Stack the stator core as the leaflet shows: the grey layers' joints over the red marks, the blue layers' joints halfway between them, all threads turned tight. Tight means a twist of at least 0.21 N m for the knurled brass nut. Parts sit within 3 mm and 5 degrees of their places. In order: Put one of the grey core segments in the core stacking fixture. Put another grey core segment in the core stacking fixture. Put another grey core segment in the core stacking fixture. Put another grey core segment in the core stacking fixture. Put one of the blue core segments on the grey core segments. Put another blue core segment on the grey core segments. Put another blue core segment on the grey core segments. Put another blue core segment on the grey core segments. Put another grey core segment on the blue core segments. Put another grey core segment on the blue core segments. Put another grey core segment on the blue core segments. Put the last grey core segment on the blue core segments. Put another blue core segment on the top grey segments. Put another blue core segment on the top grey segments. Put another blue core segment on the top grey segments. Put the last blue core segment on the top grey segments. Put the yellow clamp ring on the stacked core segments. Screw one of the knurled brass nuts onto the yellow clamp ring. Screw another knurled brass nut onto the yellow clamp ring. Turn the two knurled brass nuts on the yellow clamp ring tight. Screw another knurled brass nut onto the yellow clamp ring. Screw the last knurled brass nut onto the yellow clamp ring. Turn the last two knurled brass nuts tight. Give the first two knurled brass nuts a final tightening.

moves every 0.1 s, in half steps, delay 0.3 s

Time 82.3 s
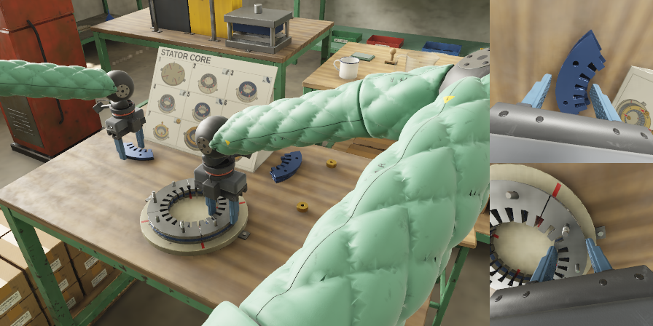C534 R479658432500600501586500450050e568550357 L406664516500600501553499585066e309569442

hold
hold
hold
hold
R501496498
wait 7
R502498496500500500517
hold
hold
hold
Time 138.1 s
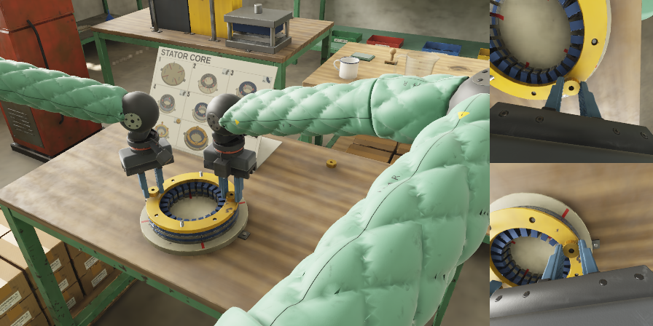C534 R485650440500600499590500456025e571555356 L437650446500600499412500452025e315561443

R503500499501616498500e485482511 L503496499500614500500e509504504
R501500498501600498500 L503496499501600498500
R500500500501564498500 L503496499501564498500
R500500500500538500500 L503496499500538500500
R500500500500526500500 L503496499500526500500
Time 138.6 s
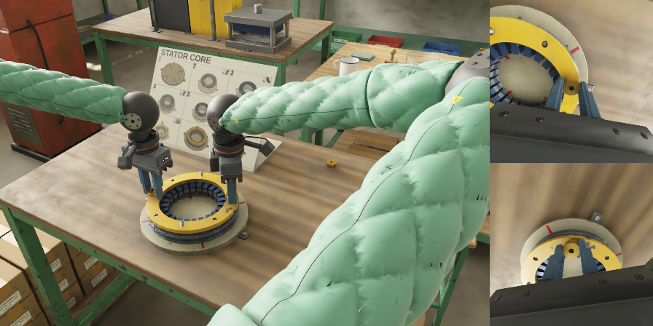C534 R485650440499600500508500400025e569550356 L437650446499600500414500550025e315563443

R503500499500526500500 L503496499501526498500e512500503
R500500500502526501500 L503496499501526498500
R500500500502522501500 L503496499501522498500
R500500500500512500500
hold
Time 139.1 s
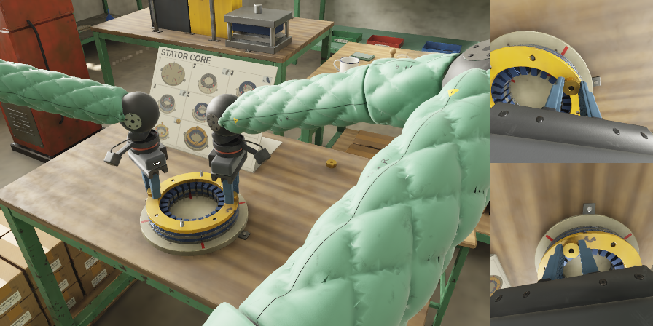C534 R485650440500600500467500406025e567547357 L437650446500600500443500582025e315563443

hold
R500500500502468501513 L503494499501468498513
R500500500502434501500e501520507 L504494500503434499500
R500500500502408501500 L504492500503406499500e509498504
R500498500502394501500 L503494499500392500500e509494504
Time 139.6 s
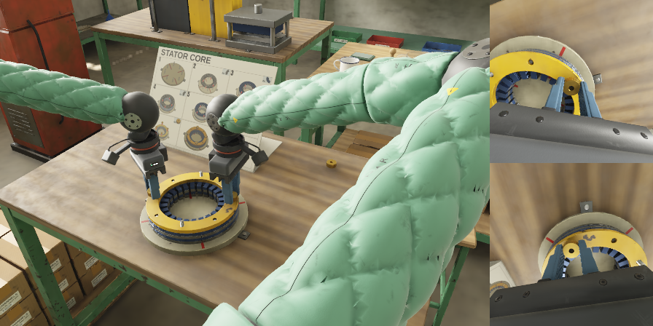C534 R485650440500600500461500408025e567547357 L437650446500600500448500585025e315563443

R502496496500388500500 L500496496500390500500
R500496496500384500500 L500496496500386500500e509502504
R500498496502388501500 L500498496500388500500
R502498496502388501500 L501498498500386500500e511500505
R503496499500388500500 L501498498502388501500
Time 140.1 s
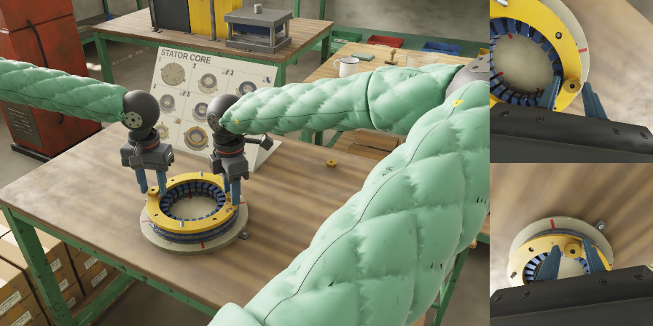C534 R485650441500600500546500411038e569551356 L437650447500600500401500514038e315562443

R501496498500386500500e499524508 L502496496502386501500e513498505
R500500496500386500500 L500498496500386500500
R499496497502386501500 L501496498500386500500e509498504
R501496498500388500500 L501496498500386500500
R501496498500386500500e499522508 L502496496500386500500e514494503
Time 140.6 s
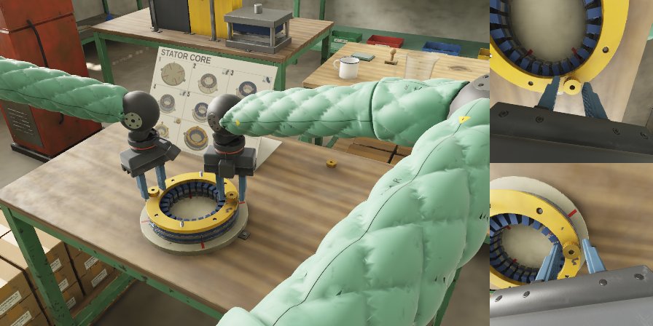C534 R485651441499600499600500493038e571557356 L437650447500600500436500423038e316561443

R502498496500386500500 L500498496500386500500
R502498496500388500500 L501496498500388500500
R502498496500388500500e500522506 L502498496500388500500e511502505
R501498498500384500500 L501496498500386500500
R501496498500388500500 L502496496500388500500e509498504
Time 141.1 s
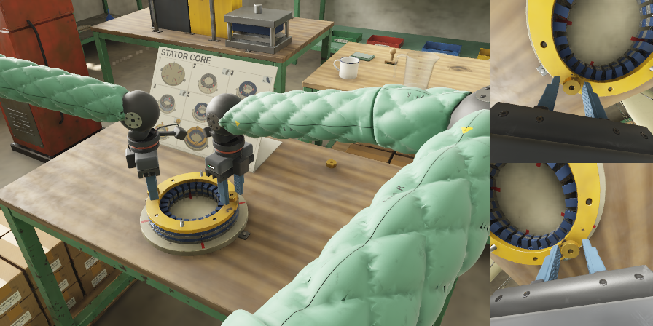C534 R485650440500600499559501581038e572561356 L437650447500600500532500405038e316559443

R501498498500388500500 L502498496500386500500e511498505
R501498498500386500500 L502496496500386500500
R502498496500386500500e498518506 L501496498500388500500e509498504
R502498496500388500500 L501498498500388500500
R501496498500388500500 L501496498500386500500e514496503
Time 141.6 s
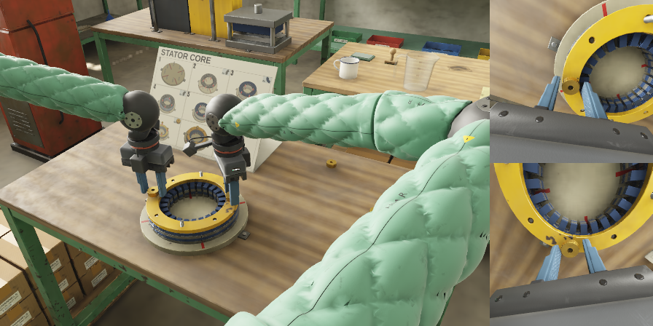C534 R485650441501600500461501592038e573564356 L437650447500600500598500479038e316558443

R501498498500388500500 L501496498500388500500
R501496498500388500500e498516506 L501496498500390500500e514496503
R500498496500398500500 L502498496500398500500
R499496497500412500478 L502496496502412501478
R502498496500448500500 L500498496502448501500
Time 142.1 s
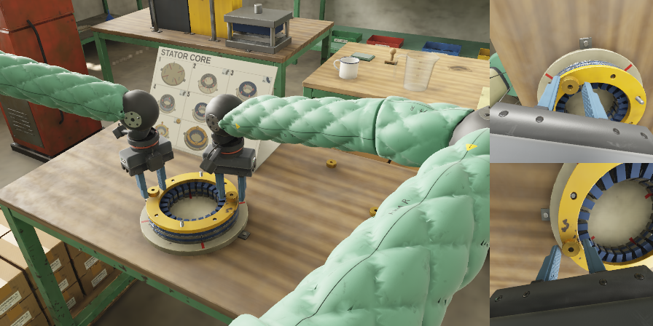C534 R485650441501600500403501525038e574567356 L437650447500600499576500564038e317556442

R501496498500488500500 L501498498500488500500
R501498498500526500500e492502508 L502498501500526500500e508504506
R501498498500556500500 L502498501500556500500
R503498499500582500500 L502500501501582498500e507510505
R503500499500600500500 L502500501501602498500
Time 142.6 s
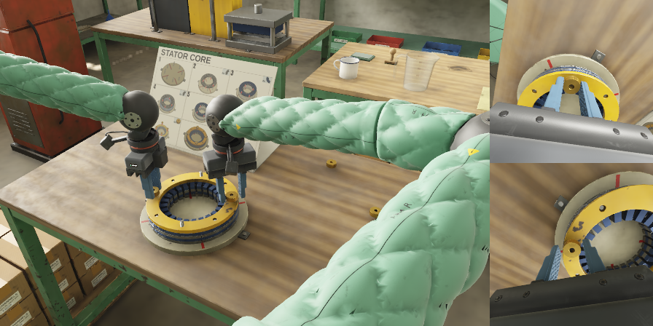C534 R485650440501600500405501469033e575569355 L437650446500600500530500595026e317555442

R501500498500612500500e492498508 L502500501502614501500e510510506
R501500498500614500500 L502500501503614499500
R501500498500614500500 L502500501501616498500e507512505
R501500498500612500500 L502500501500616500500
R501500498500612500500e492496508 L502500501500616500500e508510506
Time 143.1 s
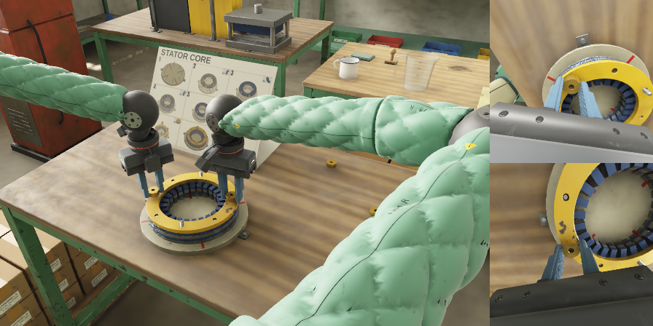C534 R485650440501600500408501539027e574567356 L437650446500600499585500553026e317556442

R500500500500612500500 L502500501501614498500
R500500500500614500500 L503500499501616498500e507510505
R500500500501614498500 L503500499501616498500
R500500500503612499500e492494508 L501500498500614500500e513510505
R500500500502612501500 L501500498500614500500
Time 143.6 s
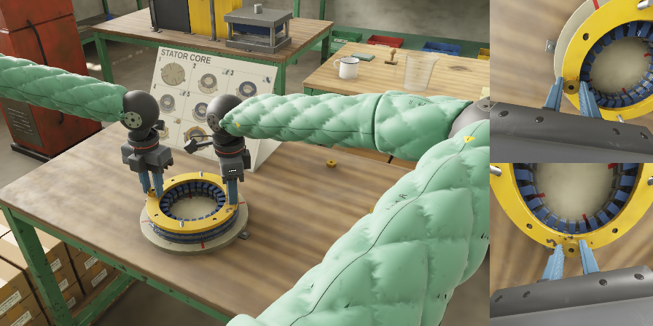C534 R485651440500600499485501599027e573564356 L437650447500600499590500456026e316558443

R500500500502612501500 L501500498500614500500e508510506
R500500500500614500500 L501500498500616500500
R500500500501612498500e490490509 L500500500500614500500e511508505
R501500498501614498500 L500500500500616500500
R501500498500614500500e490490509 L500500500500616500500e509510504
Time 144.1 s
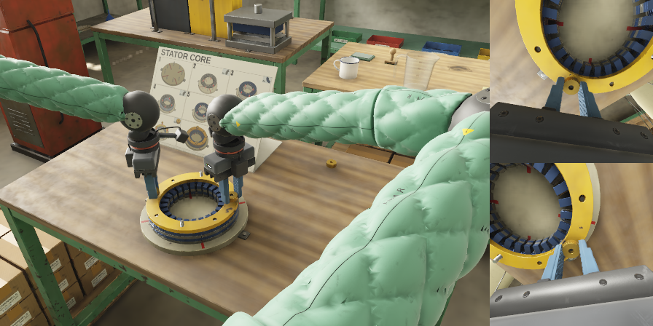C534 R485651440499600499583501556026e572561356 L437650447499600500499499400025e316560443

R501500498500616500500 L502500501500618500500
R501500498501612498500 L502500501500614500500e507510505
R500500500500612500500 L502500501500614500500
R500500500500614500500e487488510 L502500501500616500500e507508505
R500500500500614500500 L502500501501616498500
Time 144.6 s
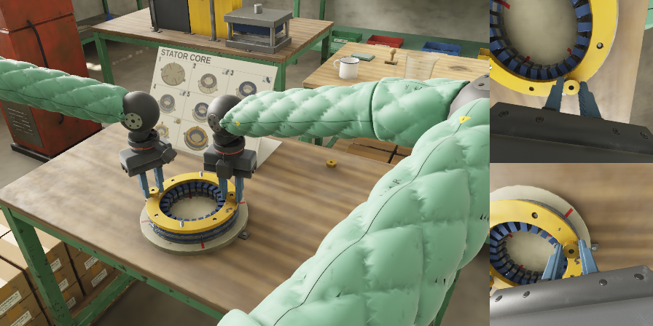C534 R485651440499600500595501468025e571557356 L437650446499600500420499441025e316561443

R500500500500612500500 L502500501501614498500e509508504
R500500500500612500500 L502500501500616500500
R500500500500602500500e485486511 L504500502501604498500e507508503
R500500500500588500500 L504500502501590498500
R500500500500560500500 L504500502501562498500
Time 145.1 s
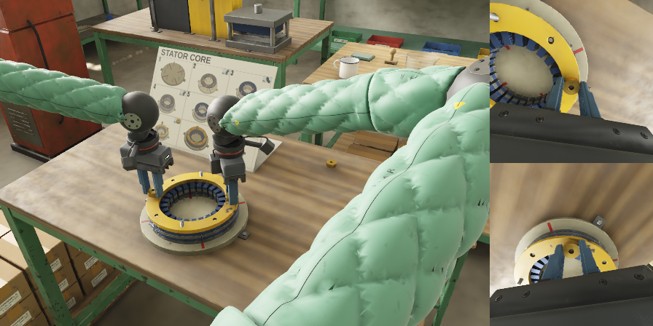C534 R485651440499600500513500401025e569552356 L437650446500600500411500546025e315562443

R499500502500528500500
L504500500501508498500
hold
R499500502502498501513 L504500500501502498513
R499498502502478501500 L504500502501482498500
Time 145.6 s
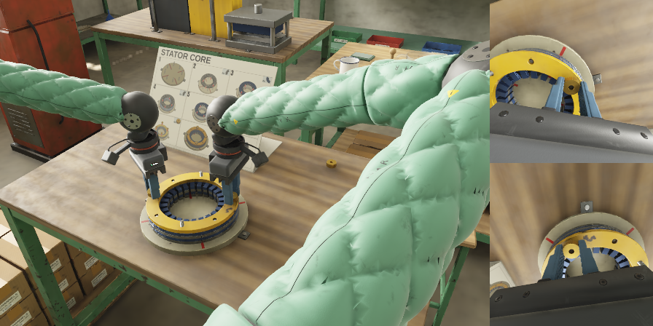C534 R485651440500600500459500409025e567548357 L437650446500600500448500585025e315563443

R499496502502448501500 L504500502500452500500e511500505
R499494497500418500500 L501496498500422500500
R500494496500400500500 L502494494500402500500e511498505
R500496494500388500500 L500496494502390501500
R500496496502388501500e504530506 L502496496502388501500e511500505
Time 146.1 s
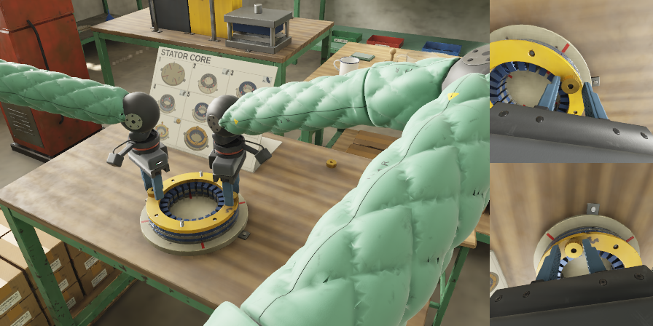C534 R485651441500600500481500402038e568549357 L437651447500600500431500572038e315563443

R501498498502386501500 L501498498500388500500
R501498498500388500500 L501496498500388500500e509500504
R501498498500386500500 L499498497500386500500
R502498496500386500500e501526507 L501496498500386500500e511496505
R502498496500388500500 L499498497500388500500
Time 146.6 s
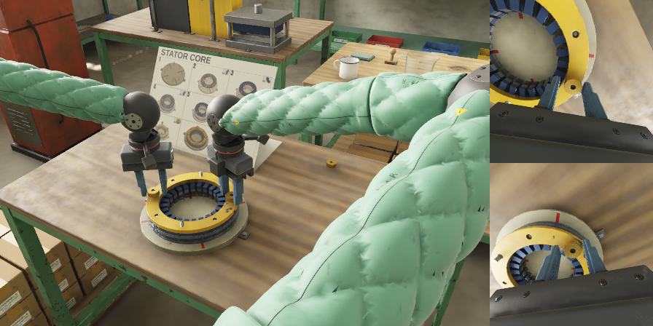C534 R485651441499600500572500431038e570554356 L437651447500600500402500483038e316562443

R499496497502386501500 L502496496500386500500e516496504
R499498497502386501500e500524506 L500498496500386500500
R502498496500386500500 L501496498500386500500
R501496498500386500500 L501496498500384500500e511502505
R501498498500388500500 L501498498500388500500
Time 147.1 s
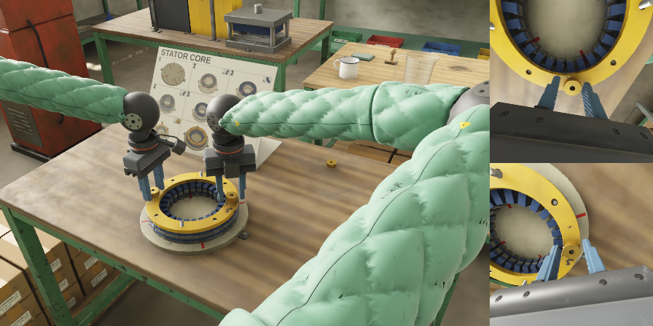C534 R484651441500600500597501525038e572559356 L437651447500600500463500407038e316561443

R501496498500386500500 L502496496500386500500e516498504
R502498496500384500500e497520507 L502498496500386500500
R502498496500386500500 L502496496500386500500
R502498496500388500500 L500498496500388500500e511502505
R501498498500388500500 L501498498500386500500
